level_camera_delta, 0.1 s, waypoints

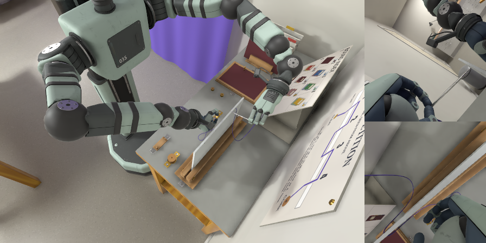R 132 650 405, 76 14 63, -1 98 -21, 10, tips 14 23 90, 14 56 92, 5 36 62, -9 34 55. L 226 573 328, -19 90 -40, 58 43 69, 0, tips 15 -32 90, 17 -42 92, 5 -37 58, -9 -35 52. Base. Camera 1620, 0 86 51, 100 0 0

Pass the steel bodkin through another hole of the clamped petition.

R500500500500500500501t500500500i500500500m500500500r500500499 L498542496497512481500t500497499i500504498m500500500r500500499 B500500500
